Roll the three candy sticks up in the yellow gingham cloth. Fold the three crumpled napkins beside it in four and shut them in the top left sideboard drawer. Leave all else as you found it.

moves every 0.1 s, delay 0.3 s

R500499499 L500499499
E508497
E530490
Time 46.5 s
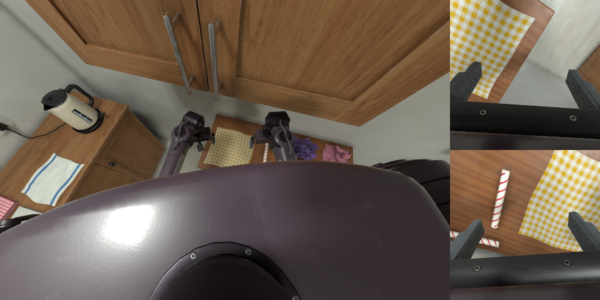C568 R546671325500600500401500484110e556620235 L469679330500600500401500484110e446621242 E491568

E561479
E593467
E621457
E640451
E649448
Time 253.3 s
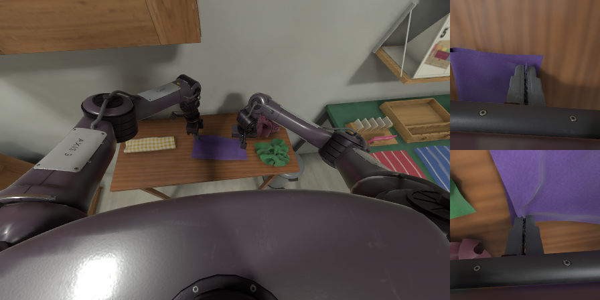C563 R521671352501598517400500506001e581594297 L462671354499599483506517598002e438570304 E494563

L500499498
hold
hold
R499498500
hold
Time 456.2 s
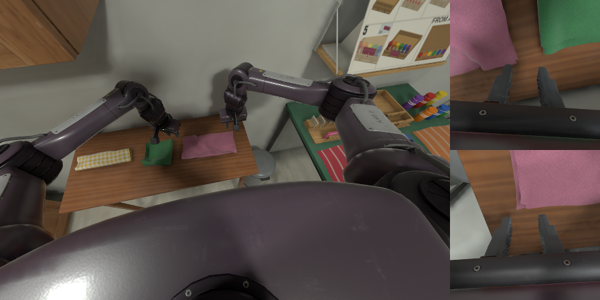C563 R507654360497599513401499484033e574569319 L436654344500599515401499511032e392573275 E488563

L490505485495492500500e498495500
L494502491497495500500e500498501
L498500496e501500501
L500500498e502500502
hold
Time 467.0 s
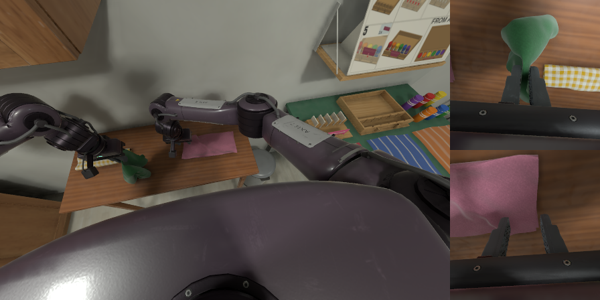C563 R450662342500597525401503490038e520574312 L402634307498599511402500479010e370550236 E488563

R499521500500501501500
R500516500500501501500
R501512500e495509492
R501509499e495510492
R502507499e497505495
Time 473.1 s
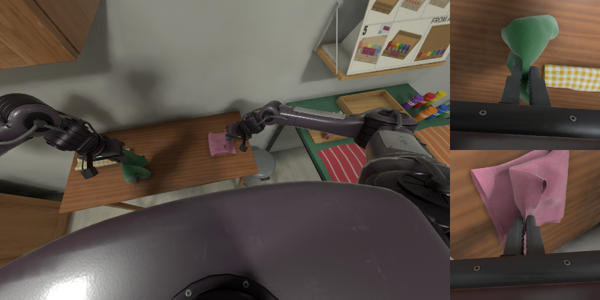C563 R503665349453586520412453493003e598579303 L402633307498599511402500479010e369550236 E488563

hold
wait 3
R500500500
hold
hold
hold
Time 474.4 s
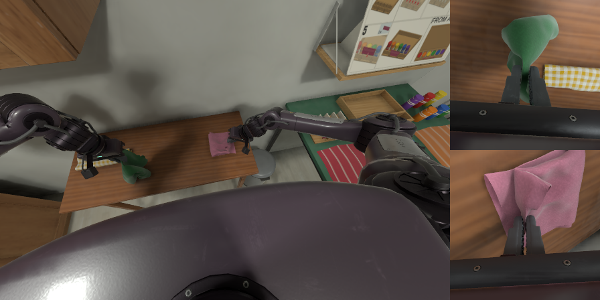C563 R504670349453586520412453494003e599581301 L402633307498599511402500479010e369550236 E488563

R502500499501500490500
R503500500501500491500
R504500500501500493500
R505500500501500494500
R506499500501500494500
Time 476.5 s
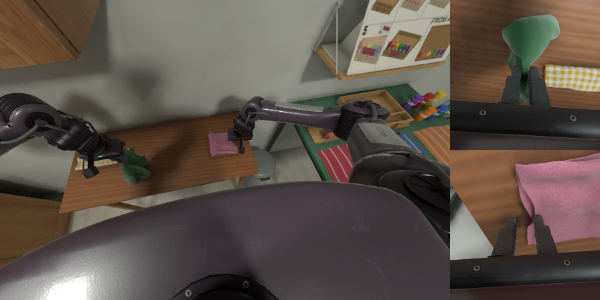C563 R515670350494597524400495492022e588579310 L405634309499599511402501479010e370551241 E488563

R501479499 L524504512501500498500e506501522
R501483498499498499500 L523507512501500498500
R501487499499496499500 L523509511501500498500
R501489498499496500500 L524512511502500498500
R501490498499496500500 L523514511502501498500
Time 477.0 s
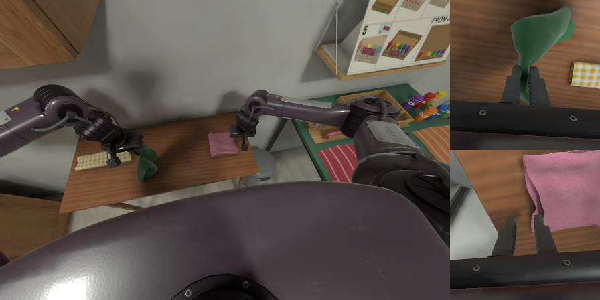C563 R516663350493597524400495492022e590576310 L417636316503599512402505480010e372552250 E488563

R501490497499495500500 L523516510502501498500
R501491497499495500500 L522518510502500498500
R501491497499495500500e501493502 L523519509502500498500
R501492497499495500500 L522519509502500498500
R501492496499496500500 L522519507501500497500
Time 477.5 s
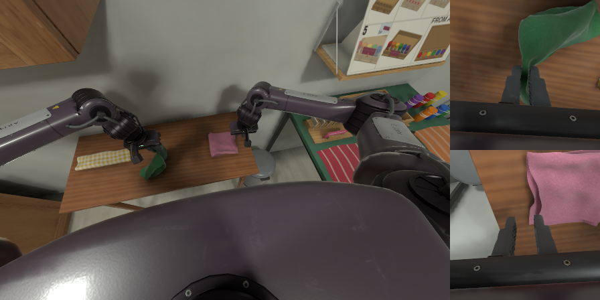C563 R517657350492597522401496484022e591574311 L429643323506599514402509481010e377557260 E488563

R501493495499496500503 L521517506501501498500
R501493496500495500500 L520516506502501499500
R501494496500495500500 L520515506502500499500e512508514
R501495495499496500500 L520514506502500499500
R501495495499496500500 L520513506502500499500
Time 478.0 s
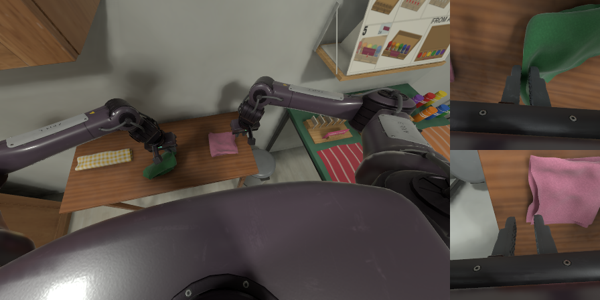C563 R517652348490598519403495475022e593571310 L442655328510598516403513482010e384565269 E488563

R501496495499495500500 L519514504
R501497494499495500500 L518514504502500499500
R501497494499496500500 L519514504
R501498494499496499500 L517512503501500499500
L510507502501500499500
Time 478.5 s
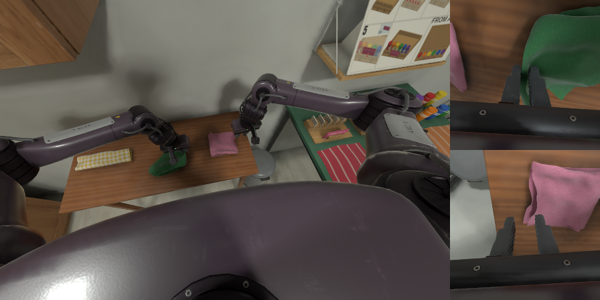C563 R517650346489598516406495466025e594569310 L453663332512597519403515482010e390570275 E488563

R500499498500499500500
R499499499
hold
hold
L500499499
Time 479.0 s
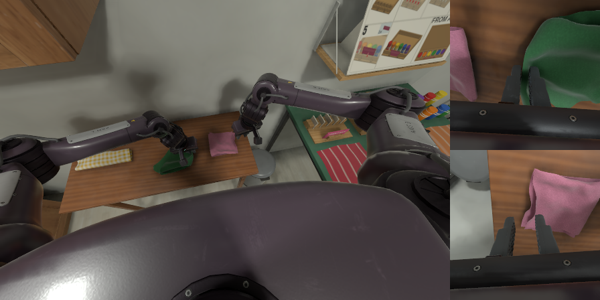C563 R518649344488598515408495462025e594569310 L459668333513597520403517482010e393573277 E488563

hold
L500499500
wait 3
L500501499
L500502499500500500507
L501502499
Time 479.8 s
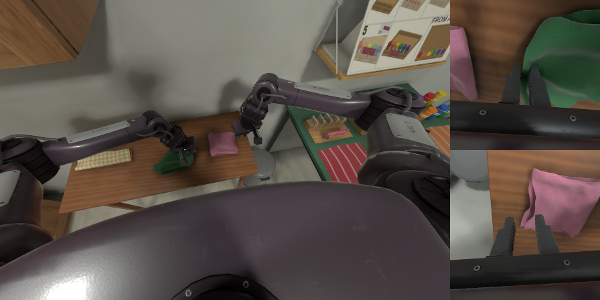C563 R518649344488598515408495462025e594569310 L459668333513597521403517482010e393572277 E488563

L501501499500500500516
L501500499
L502498499
L503491499
L503484500e500491504
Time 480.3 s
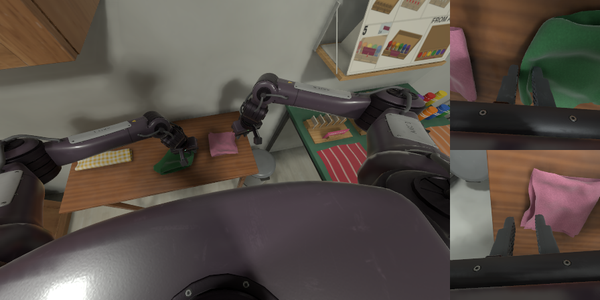C563 R518649344488598515408495462025e594569310 L459669333513597520403517482026e394573278 E488563

L502478500
L502476499500501500500
L500478499502505500500
L497482497503508500503
L494484495504510500500
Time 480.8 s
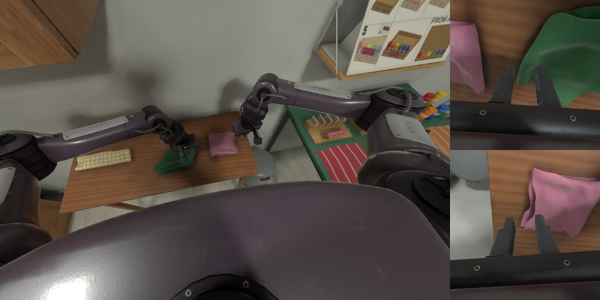C563 R518650344488598515408495462025e594569310 L460662334513597521403517482026e393570279 E488563

L491485493504510499505
L488485491504510499500
L485485489504510499507
L481486487504510500500
L478487485504510500500
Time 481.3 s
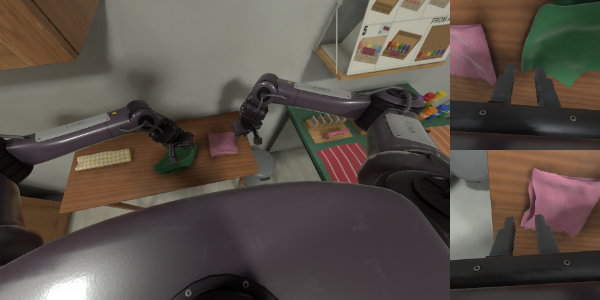C563 R518650344488598515408495462025e594569310 L457652331518595524402518499030e388565274 E488563

L476488483504510499500e480487469
L473488481504510499503
L470489479504510500500
L467490478504510500500
L464492476504510500500
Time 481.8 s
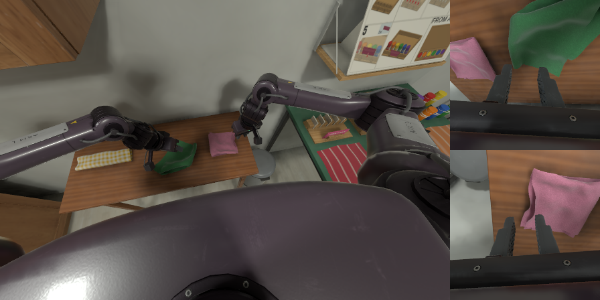C563 R518649344488598515408495462025e594569310 L444644323524593528404518522036e375558255 E488563

L462493474504510499504
L459495472504510499500
L460496473504509500500
L476498483502506500500
L493499495
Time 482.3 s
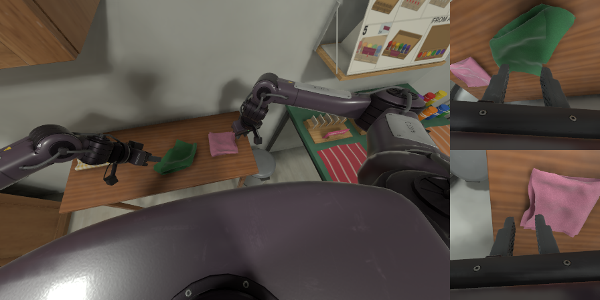C563 R518649344488598515408495462025e594569310 L426640311530591530410517539040e369553233 E488563

hold
hold
hold
L501499498
L501499497
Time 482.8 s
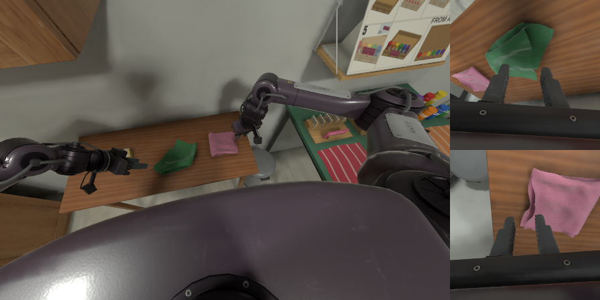C563 R518649344488598515408495462025e594569310 L417640305532590530413516546040e369550219 E488563

hold
hold
hold
B500503500
B500513500
B500526500
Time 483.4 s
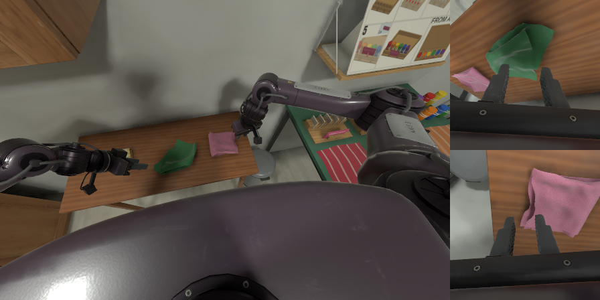C563 R518649344489598515408495462025e594569310 L417640305532590530413516546040e369550219 E488563

L497501498 B500538500
B500546500
B501551500
B501552500
B500549500
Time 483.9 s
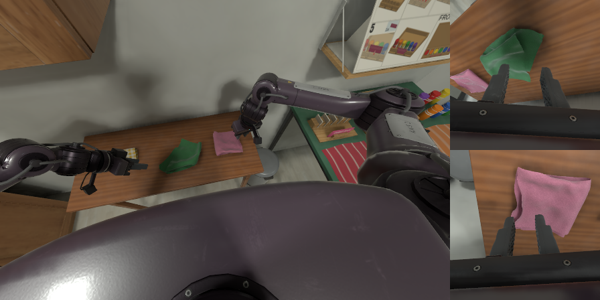C563 R517650344488598515408494462025e592569310 L416639305532590530413515546040e367550219 E488563

B500542500
B500533500
B500521500
hold
R504500500
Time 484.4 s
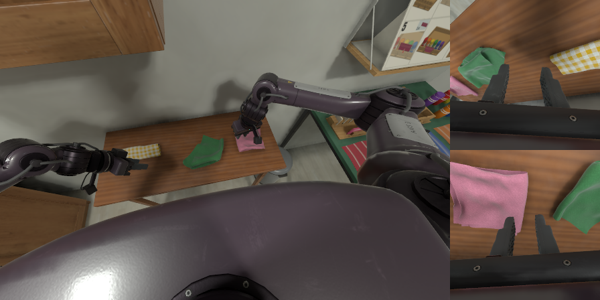C563 R518649345489598515408495462025e594569310 L418640305533590530413516546040e369550219 E488563

hold
hold
hold
hold
hold
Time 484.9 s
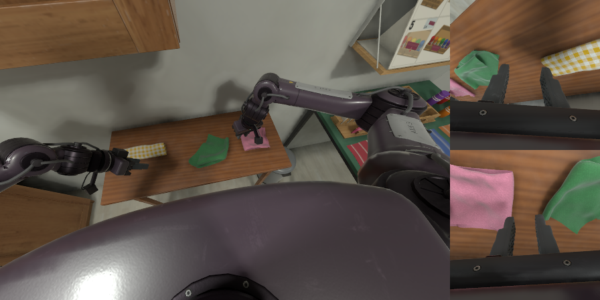C563 R518650344488598515408495462025e594569310 L418639305532590530413516546040e368550219 E488563

hold
hold
R484502506499504500500e480499513
R467504513498509499500e461498523
R461505516498510499500e455501522
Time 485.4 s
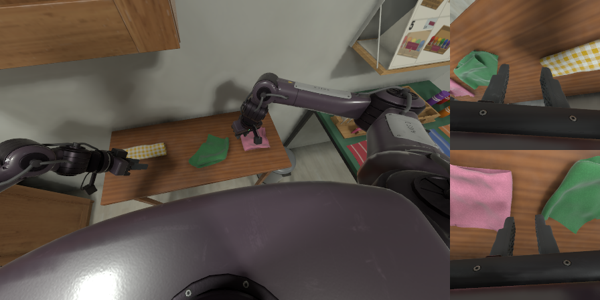C563 R518649344489598515408495462025e595569310 L417640305532590530413516546040e369550219 E488563

R464505515499510499500e455503517
R469505512499510499500
R472505510498510499500
R475506510498510499500
R477507509499510499500
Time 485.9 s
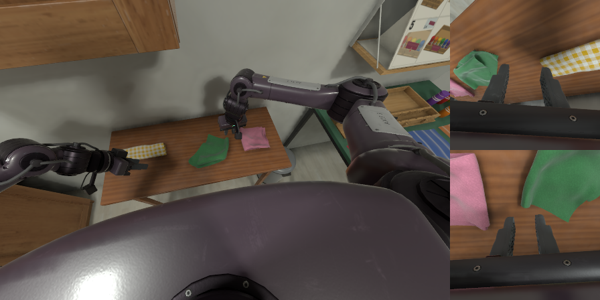C563 R501652352493599513403496477025e573570320 L418640305532590530413516546040e370550219 E488563

R480507507499510499500
R483507506499510499500
R487508505499508500500
R489508504499505501500
R490509503499503501500
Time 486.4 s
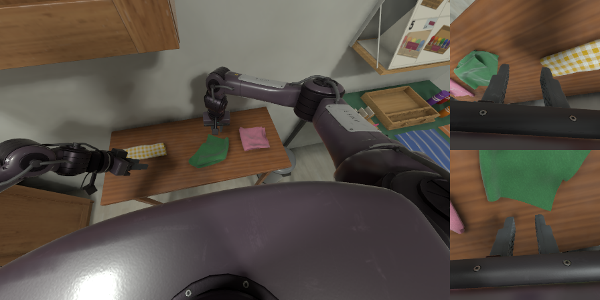C563 R487656357497599511400498497025e554572322 L418640305532590530413516546040e370550219 E488563

R491509502500503500500
R493509501500504500500
R496509501500504501500
R499506500
hold
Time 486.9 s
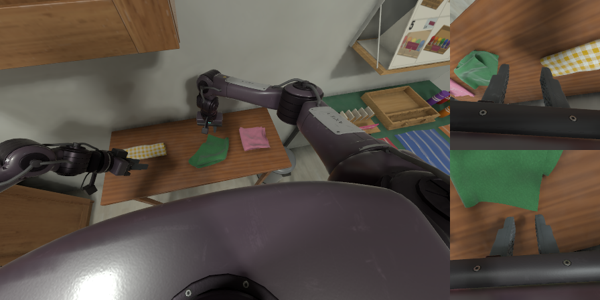C563 R481661359498600509400498506025e545574320 L418640305532590530413516546040e370550219 E488563

R501499499500500500500
hold
hold
R499508499499503500500
R498517498498506500500
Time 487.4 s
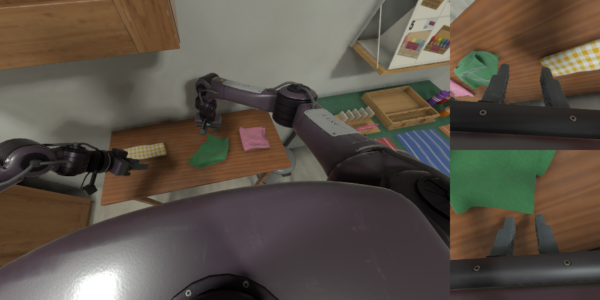C563 R480664360498600509400497509025e544575320 L418640305532590530413516546040e370550219 E488563

R498518498498507500500
R499514499498506500500
R500511498
R501508498500501501500
R501505499
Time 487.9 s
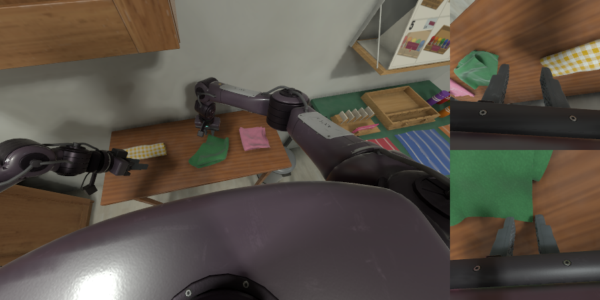C563 R479670359499600506402498517025e538578318 L418640305532590530413516546040e370550219 E488563

R502503499
R501501499500500500500
R501501499
hold
hold
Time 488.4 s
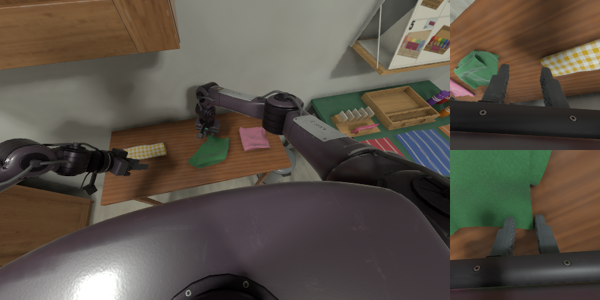C563 R478674359498600505402497519025e537579317 L418640305532590530413516546040e370550219 E488563

hold
R501501499500500500496
hold
R502501499500500500495
hold
R503501498
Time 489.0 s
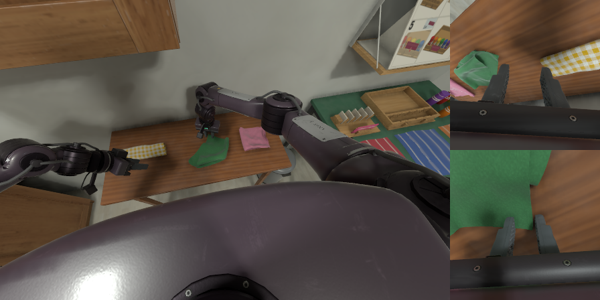C563 R478674359499600505402498519025e536579317 L418640305532590530413516546040e370550219 E488563

R503500498501500501495
R504501498
R504501499500500501495
hold
R503501498500500500497
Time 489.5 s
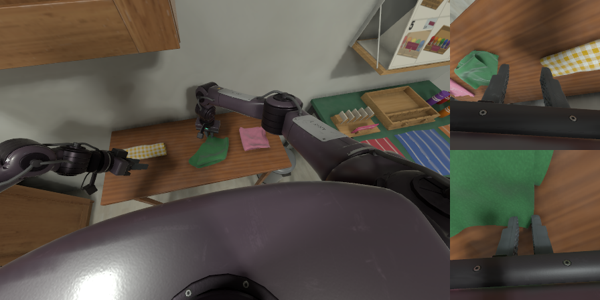C563 R479674359499600506402498519015e538579317 L418640305532590530413516546040e370550219 E488563

R504501498
R504501498500500500497
R505501498
R505501498
R505501498
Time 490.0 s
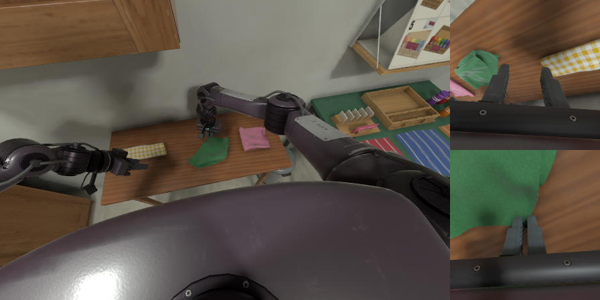C563 R480674359499600505402498519005e539579317 L418640305532590530413516546040e370550219 E488563

hold
hold
hold
R503496499
R503491499500500500507
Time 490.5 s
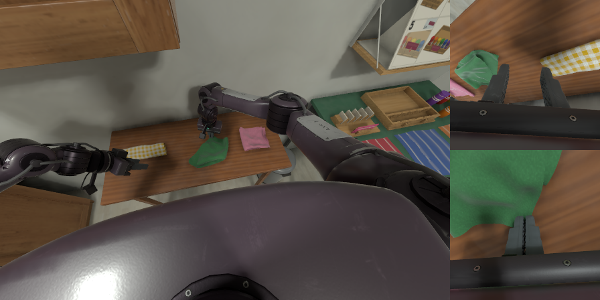C563 R481674359498600505402497519001e541580317 L418640305532590530413516546040e370550219 E488563

R502491499
R501495499500500500514
R499496499
R498496499500500500521
R498497500
R497498500500500500508
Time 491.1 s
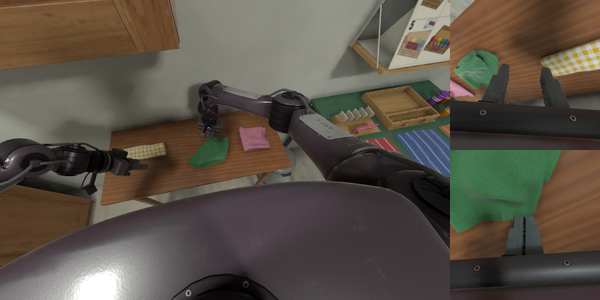C563 R481672359499600505402498519001e542579318 L418640305532590530413516546040e370550219 E488563

R497498500
R496498500
hold
hold
hold
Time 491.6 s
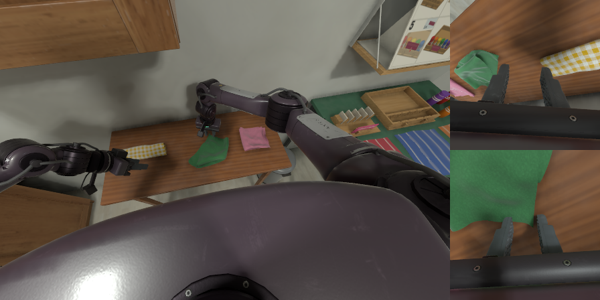C563 R479670359499600505402498519030e540578318 L418640305532590530413516546040e370550219 E488563

hold
hold
R502500498
hold
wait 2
R503501498499503499500
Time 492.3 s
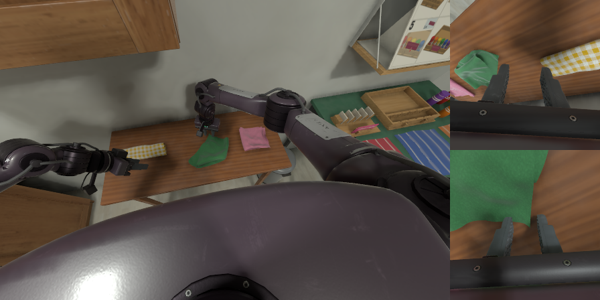C563 R479671359499600505402498519030e539578318 L418640305532590530413516546040e370550219 E488563

R505502497498505499504
R504503496498506499500
R504504497498505498500
R502504498499503499500
R502504499
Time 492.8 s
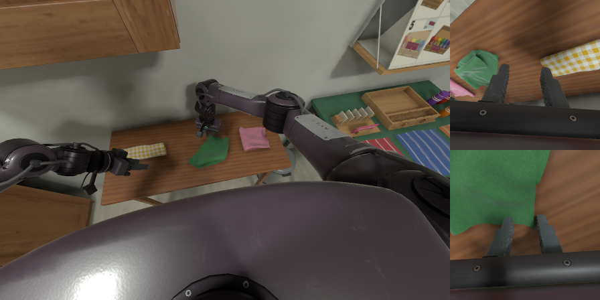C563 R480672358500600503403500525031e538578317 L418640305532590530413516546040e370550219 E488563

R501504499
R501504498
hold
hold
hold
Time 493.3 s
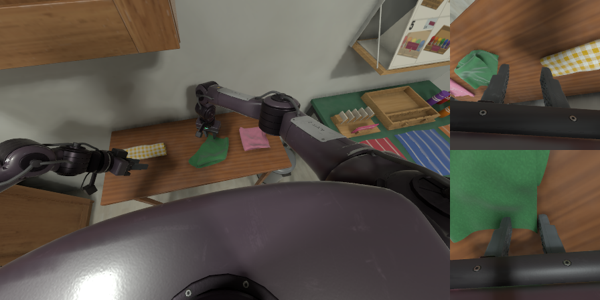C563 R480674358502600502404501528034e535579316 L418640305532590530413516546040e370550219 E488563

hold
R501501499500500500495
hold
hold
R502501498500500501497
hold
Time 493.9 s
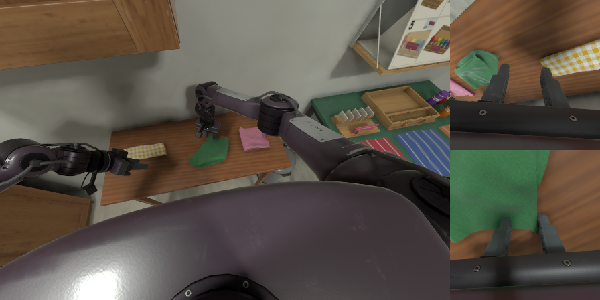C563 R480674359502600502404502528030e534579316 L418640305532590530413516546040e370550219 E488563

hold
R501501499500500500496
R502501498
R503501498500500500495
R504501498
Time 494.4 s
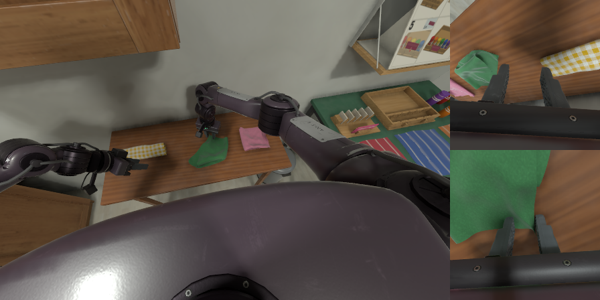C563 R480674358502600502404501527023e534579316 L418640305532590530413516546040e370550219 E488563

R504501498500500501495
R505501498
R504501498501500500497
R504501498
R504501498500500500497
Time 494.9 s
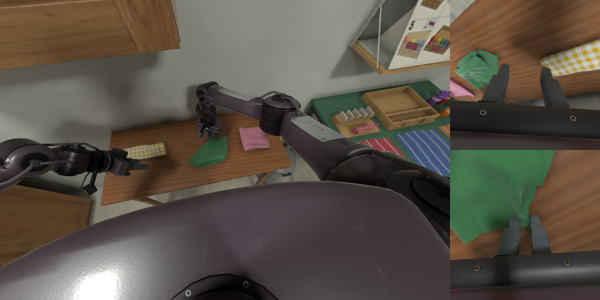C563 R481674358501600501404501527013e536579316 L418640305532590530413516546040e370550219 E488563

R504501498
R503501498500500500497
R504501498
R505501497
R505501497e501498501
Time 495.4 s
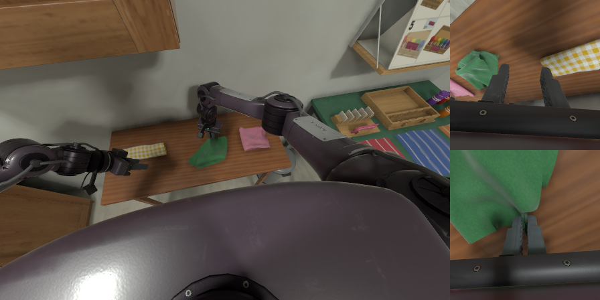C563 R482674358502600502404501527002e538580317 L418640305532590530413516546040e370550219 E488563

R505501498
R504501498500500500505
hold
R503501499
hold
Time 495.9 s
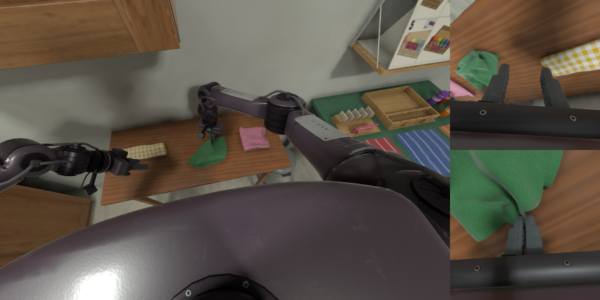C563 R483674357502600502404501527002e539579317 L418640305532590530413516546040e370550219 E488563

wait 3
R503490498503497500500 L504499499503502499500
R503480498506493499500 L507499498505505499500
R503473497508491499500 L510498497506506499500
R503473496508491500500 L510498498506505499500
R503474496507491500500 L510498499506505498500
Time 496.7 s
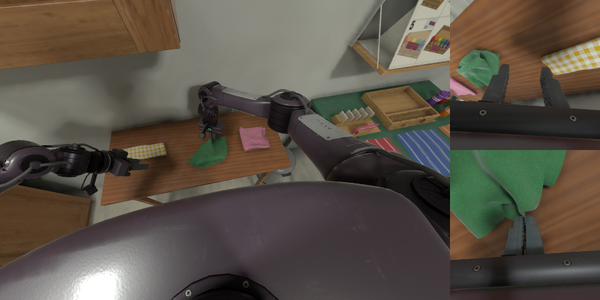C563 R483671357502600505403500524002e542579318 L419640305534589532414515549040e370550218 E488563

R502474497507491499500 L510498499506506498500
R502473497507491499500 L510499499506506498500
R503473496507491499500e511486505 L510499500506505499500
R503472496509491501500 L511498500506505499500
R504472496511490502500 L512498500505506498500
